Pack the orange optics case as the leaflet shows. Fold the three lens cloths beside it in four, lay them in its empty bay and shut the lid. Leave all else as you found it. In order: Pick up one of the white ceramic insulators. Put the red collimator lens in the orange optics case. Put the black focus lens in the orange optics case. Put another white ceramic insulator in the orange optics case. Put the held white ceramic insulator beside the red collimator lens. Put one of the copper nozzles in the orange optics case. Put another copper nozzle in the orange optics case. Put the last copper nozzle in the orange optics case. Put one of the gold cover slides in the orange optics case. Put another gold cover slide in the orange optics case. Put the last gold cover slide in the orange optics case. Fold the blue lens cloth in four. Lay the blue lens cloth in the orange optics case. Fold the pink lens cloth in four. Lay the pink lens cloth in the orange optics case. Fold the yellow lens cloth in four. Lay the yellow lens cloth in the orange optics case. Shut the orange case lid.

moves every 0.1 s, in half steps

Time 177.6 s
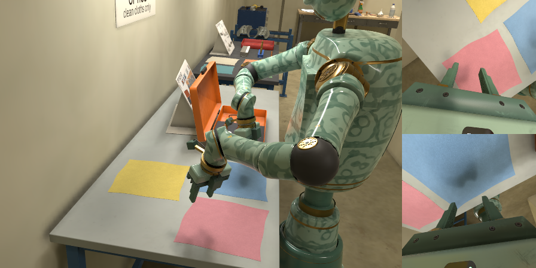C523 R549658558521596485558500582060e551597636 L502651485483594529586500551048e552582412

hold
hold
hold
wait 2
R498500507503506501478 L509502514497504499490
R497502514503516503500 L519504529495508498500
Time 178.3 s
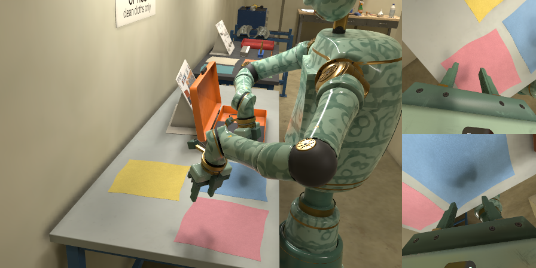C523 R549658559520597485561500580043e551597637 L503652487484594528587500549038e551582413

R494504524505524502500 L527506544492512496500
R491506529506530504500 L534508552490514497500
R490508531508532504500 L538510558489516498500
R490508531508532504500 L540510562488516496500
R490506531508534504500 L541510566487518494500
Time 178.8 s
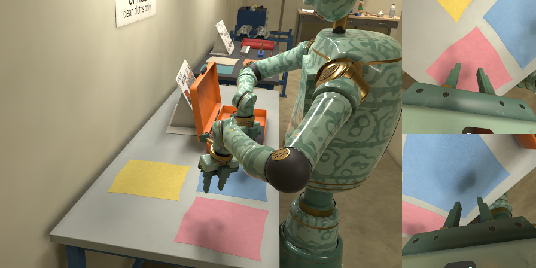C523 R547660566513598486581498559038e556597643 L512655502491597521593501536038e543592422

R490506531506534504500 L540510564487518494500
R490506531507532506500 L540510564488518496500
R490506531508532505500 L540512564488518496500
R490506531508534504500 L538518563488520496500
R490508531508534504500 L533522562490522497500
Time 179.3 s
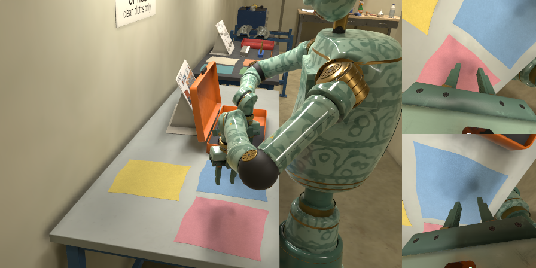C523 R544662575505599490595498530038e561598648 L522659519497599510598501518038e531602440

R492510531508532504500 L532526559491524499500
R491512529508532504500 L531530555491526499500
R491518527508532504500 L526532552493526498500
R491524527508534504500 L522534547494526500500
R494530524507534502500 L520534544494524500500
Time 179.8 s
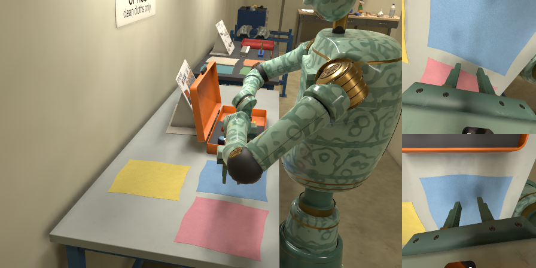C523 R541667583500600497600500499038e565600651 L529668533500600503600500494038e527610459

R494534519506532500500e506508498 L519530540496522499500
R495532515506526500500e499502496 L516526532496520499500
R495522510504518501500e497502497 L511520524498514501500
R499512504503510501500e500502500 L507510512500508500500
hold
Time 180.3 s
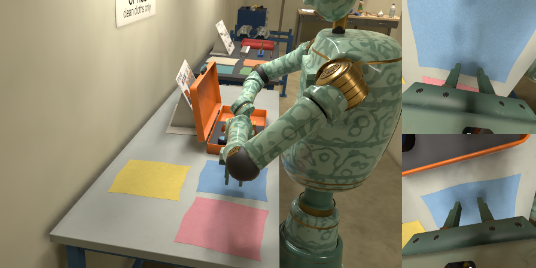C523 R540673586500600501598500481038e566601650 L532673540500600500598500481038e527614469

hold
hold
hold
R500512500 L497512499
R500524500497498499500 L495524498499500503500
R500528500 L497526497
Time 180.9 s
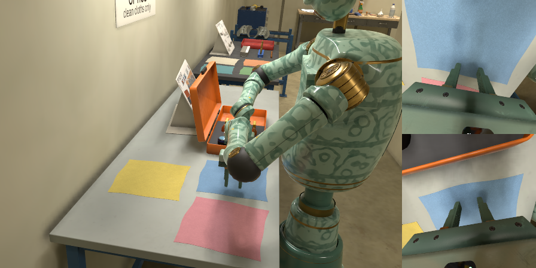C523 R540676586500600500598500482038e567603650 L531676539500600500598500481038e528615469

R503524501 L497522499500502500500
R503516501 L497516499
R500510500 L498510501
R499506498 L500506500
R502506499 L500504500
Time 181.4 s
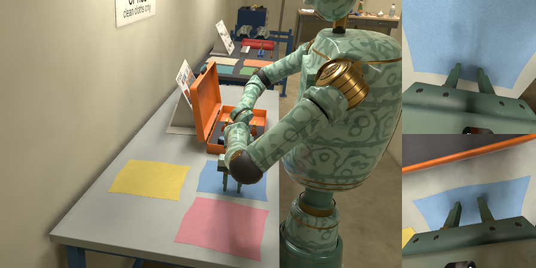C523 R540680586500600499598500482038e568605649 L531680539500600500598500480038e530616469

L499504498
hold
hold
R500502500500500500490 L499504498500500500490
R500502500500500500490 L499504498500500500490
L500504500500500500490
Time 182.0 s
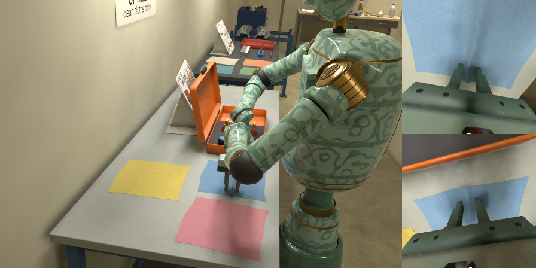C523 R540681586500600499598500482028e568605649 L531680539500600500598500480028e530616468

R501502502500500500503 L500504500500500500503
hold
hold
R500502500500500500492 L501504497500498500492
hold
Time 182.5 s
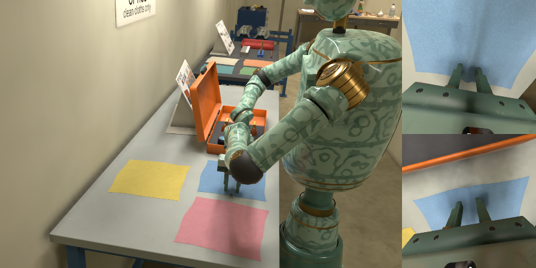C523 R540681586500600499598500482031e568605649 L531680539500600500598500480030e530616469

L500504500500500500500
hold
hold
hold
L499504498500500500503
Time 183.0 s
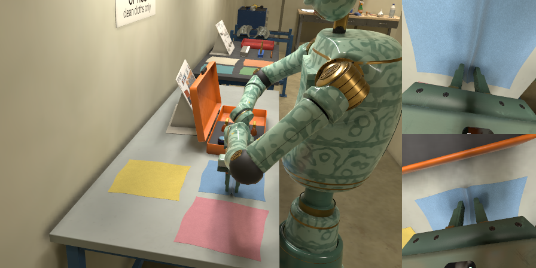C523 R540681586500600499598500482023e568605649 L531680539500600500598500480023e530616469

hold
R501502502500500500495 L500504500500500500490
L500504500500500500490
hold
L501504497500500500503
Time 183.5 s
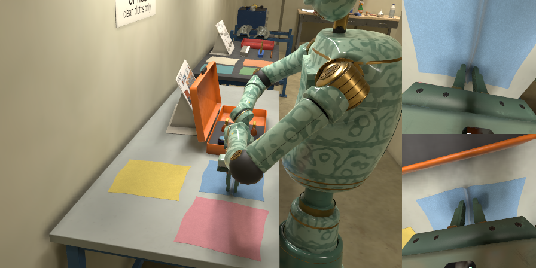C523 R540681586500600499598500482018e568605649 L531680539500600500598500480019e530616469

R500502500500500500493 L501504497500500500496
hold
hold
hold
R500502500500500500494 L499504498500500500494
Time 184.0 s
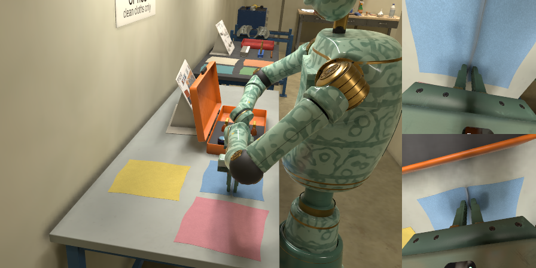C523 R540681586500600499598500482002e568605649 L531680539500600500598500480004e530616469

R500502500500500500494 L499504498500500500494
L499504498500500500495
hold
hold
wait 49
R500494500 L500496500
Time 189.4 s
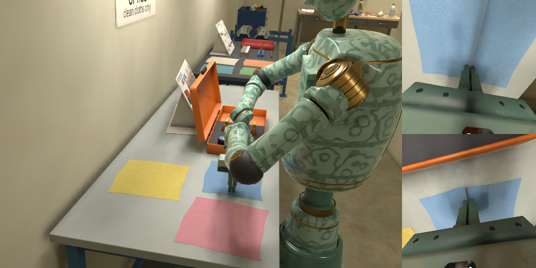C523 R540681586500600499598500482002e568605649 L531680539500600500598500480002e530616468

R501484502 L500486500
R503472501 L502472499
R504462499 L506462498
R506456500 L508456497
R510452498 L508452497
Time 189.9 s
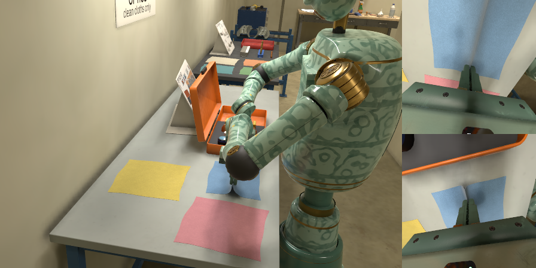C523 R541672586500600499598500482002e567601651 L532672539499600500598501480002e527613468

R512450498 L510450498
R515450499 L512450498e484480502
R516450498 L516450496e484480504
R518450496 L518450496
R519454495 L519454495
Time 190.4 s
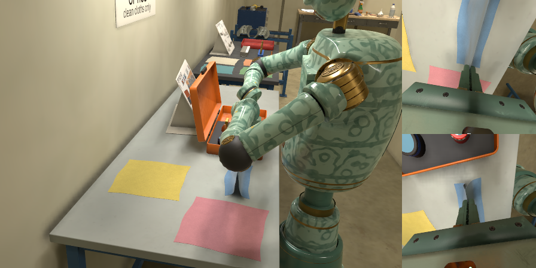C523 R545657585500600499598500482002e565595654 L536657538499600500598501480002e522607468

R520458497 L520460497
R520466497 L520466497
R520474497 L522472496
R518482496 L518482496
R512488498 L512488498
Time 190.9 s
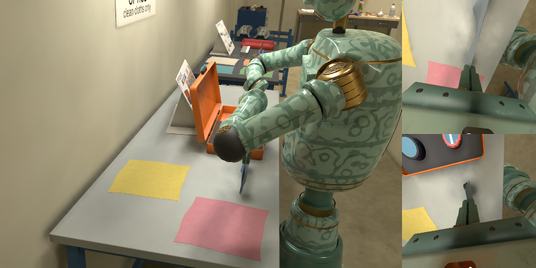C523 R550650584500600499598500482002e564591655 L541650537499600500598501480002e518601470

R506494500
L502498499
R502500499
hold
hold
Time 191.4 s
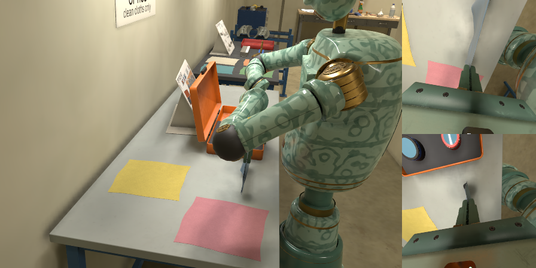C523 R551650584500600499598500482002e564591655 L541649537500600500598500480002e518600470

hold
hold
R500500500
R492504501 L494504500
R484510504 L484510504
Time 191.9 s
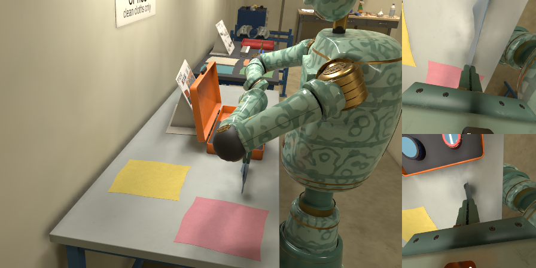C523 R550650584500600499598500482002e564591655 L541650537500600500598500480002e518600470

R474518505 L472518506
R464524507 L464524507
R456528508 L458530507e514524493
R454532508 L456534508e516526496
R454534508 L454536508e515522499
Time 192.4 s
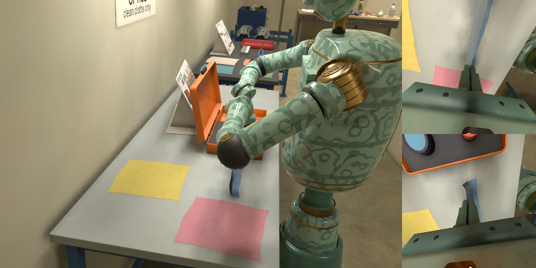C523 R540657586501600499598499482002e563593653 L531657539500600499598500480002e521605469

R454536508 L452536509
R455538510 L454538508
R455538510 L455538510
R454536508 L455538510
R454536508 L456538508
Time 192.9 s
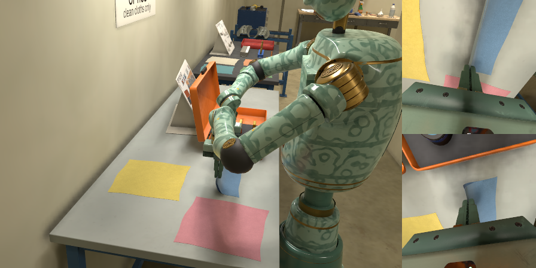C523 R527668588501600499598499482002e561596650 L518667542500600499598500480002e523610471

R458536507 L458536507
R460534508 L460536508
R464532507 L464532507
R469528507 L469526507
R476520504 L476520504
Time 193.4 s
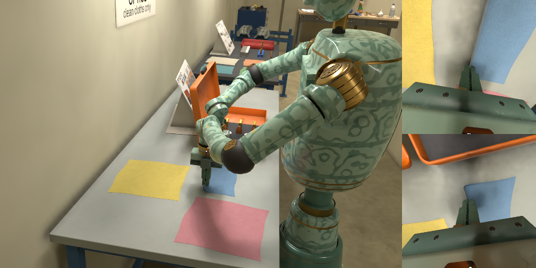C523 R516678591501600499598499482002e559600644 L506677544500600500598500480002e525612475

R480512503 L482514504
R486508503 L488508502
R492504501 L492504501
hold
hold
hold
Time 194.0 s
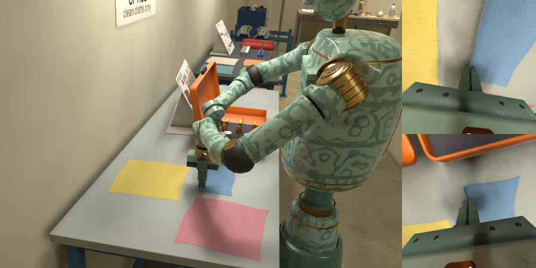C523 R513679591500600499598500482002e558601643 L504679544499600500598501480002e525613477

hold
R501500502500502500518 L500500500500500500518
hold
R502500499500500500500
hold
R500498500 L500498500
R492498501 L494498502
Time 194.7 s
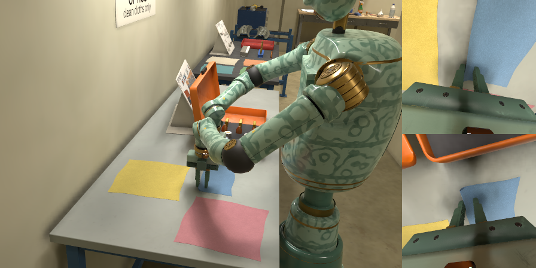C523 R514679591500600499598500482020e558601643 L504679544499600500598501480020e525613477

R486496503 L486496503
R484492502 L484492504
R484488502 L486488503
R490478502 L490478502
R496466501 L492466501
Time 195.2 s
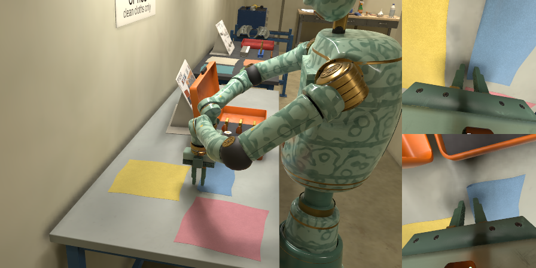C523 R510677592500600499598500482020e556599642 L500676545500600500598500480020e524611478

R498458501 L496458501
R500458500 L500458500
R500474500e502494506 L502474499
L502492499
R502500499
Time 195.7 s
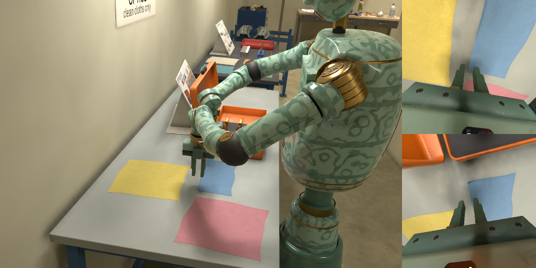C523 R509669592500600499598500482020e556596644 L500668545499600500598501480020e521607477

hold
R502500499500498500520 L501498497500500500520
R502500495500492500500 L501498485
R505500490500484500500 L502496471500498500500
R508500482500474500500 L506496457
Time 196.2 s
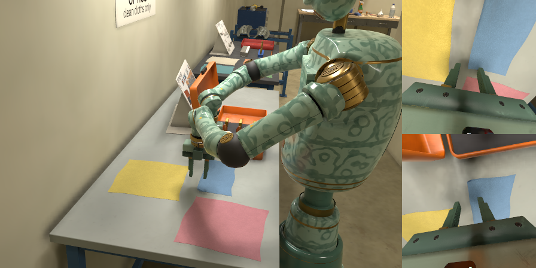C523 R510669590500600499600500490040e555596643 L500668541499600500598501481040e521607474

R511502479500466500500 L506494447500498500500
R511502477500464500500 L505494438
R511502477500462500500 L506494434499496498500
R511500477501462502500 L508494433
R511500479501464502500 L508492433500496500500
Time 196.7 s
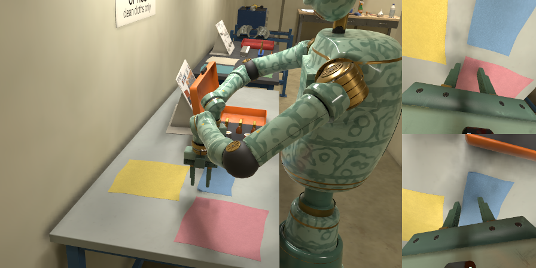C523 R513670584500600500597500525040e553594641 L502666524500600500599500483040e524605458

R511502477500464500500 L508492433
R513502476500462500500 L508494433499498498500e523492440
R511500477500462500500 L509496433499498498500
R511502479500462500500 L509494433498496501500
R511502477500464500500 L511496432498496501500
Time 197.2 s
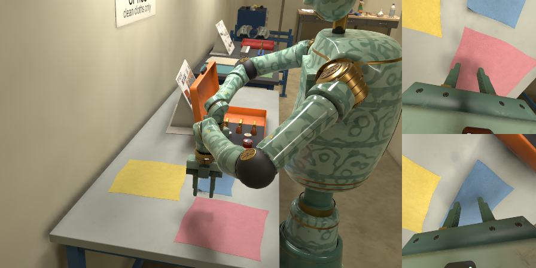C523 R516670578500600500582500558040e550593638 L504665506499600500599501486040e530602441

R511502477500464500500 L514496433
R511500477500464500500 L516498432499496498500
R513502476500464500500 L516498434
R511502479500462500500 L517498436500496500500
R511502479500462500500 L519500436500496500500
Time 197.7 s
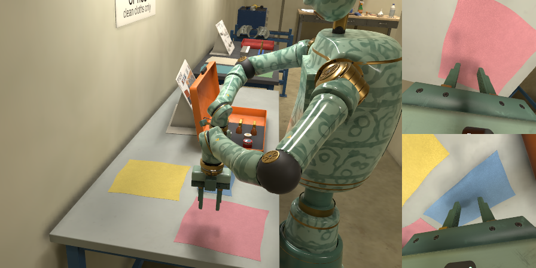C523 R518671572500600500557500582040e546591634 L509664488500600500599500490040e539596426

R511500477500464500500 L518500434
R513502476500464500500 L518500434500498500500
R511502477500462500500e491500482 L520500439500496500500
R510502479500464500500 L518498444
R509500484500472500500 L513498455500498500500
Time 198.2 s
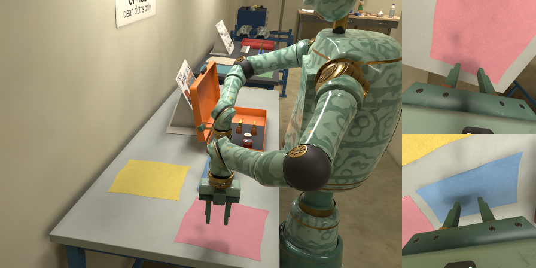C523 R521672566500600500528500596040e544590629 L514664473500600500600500492040e550587415

R506500487500480500500 L509500467499498498500
R504500492500488500500 L506500481
hold
hold
hold
R498512507501500502497
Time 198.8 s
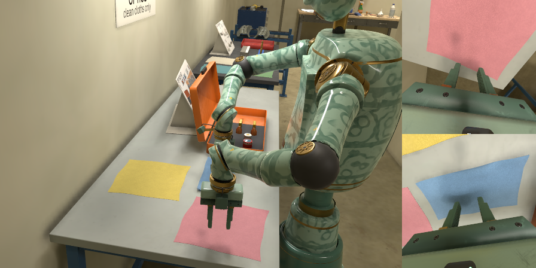C523 R522672564500600500518500598040e543589627 L515664468500600500600500493040e552584413

R496524512
R497528510
R498528505
R499524503
R501518502
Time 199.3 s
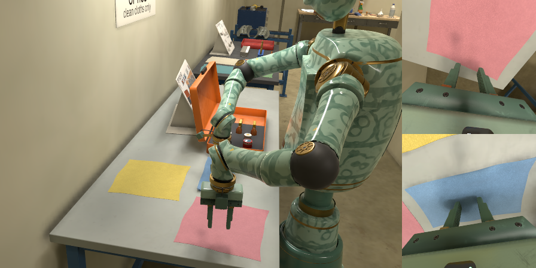C523 R521679566500600500518500598037e544593627 L515664468500600500600500493040e552584413

R503512501
R502508499
R500504500
hold
hold
R500502500500500500490
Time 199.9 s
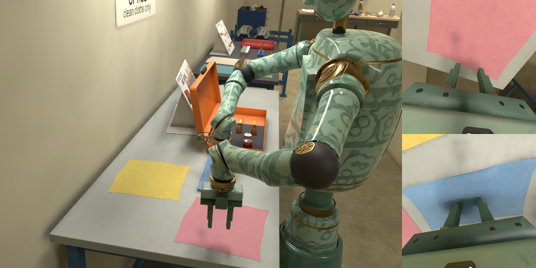C523 R521681566500600500518500598037e544594627 L515664468500600500600500493040e552584413

R500502500500500500490
R501502502500500500490
R501502502500500500503
hold
hold
